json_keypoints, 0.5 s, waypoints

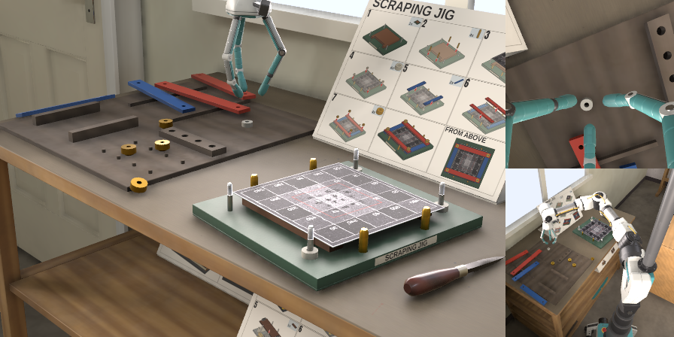R 562 -509 91, -1 0 -100, -13 99 0, 38, tips 0 -25 199, 22 13 199, -22 13 199. Base. Camera -891 -947 508, 90 26 -36, 28 -96 0
{"arm": {"points": [563.2, -509.2, 210.7, 566.1, -537.6, 90.7, 558.4, -480.6, 90.8], "thumb": [0.0, -25.2, 199.4], "index": [21.6, 12.8, 199.4], "middle": [-21.8, 12.6, 199.4]}, "base": [0.0, 0.0, 0.000]}

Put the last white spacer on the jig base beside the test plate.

{"arm": {"points": [582.5, -505.9, 181.9, 586.8, -534.5, 62.0, 579.0, -477.4, 61.9], "index": [21.6, 12.9, 199.3], "middle": [-21.3, 12.3, 199.3]}, "base": [0.0, -0.1, 0.000]}
